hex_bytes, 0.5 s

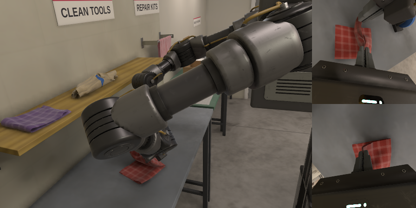R -138 540 849, -31 95 -8, 60 26 76, 2. L -63 536 777, -27 70 66, 79 -23 57, 2. Base. Camera 637, -3 38 92, 100 8 0

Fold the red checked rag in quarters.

7C47019778538827CFFFB72664A85975780E80DFEB800800800
